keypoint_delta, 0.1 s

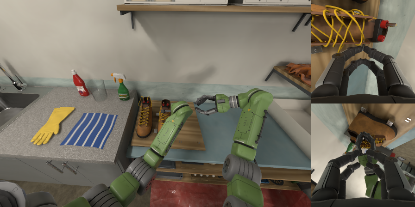R 240 447 475, -79 50 35, -1 56 -83, 14, tips 18 -15 146, 18 15 147, -18 15 147, -18 -15 146. L 128 555 547, 4 71 71, -1 -71 71, 1, tips 18 8 147, 18 -9 147, -18 -6 147, -18 5 147. Base. Camera 723, 0 67 74, 100 0 0

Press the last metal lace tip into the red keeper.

R500500500501498504501503496t500500500i500501501m500500500r500500500 L494496498522503497522496503t500492497i500511496m500513495r500489494 B500500500
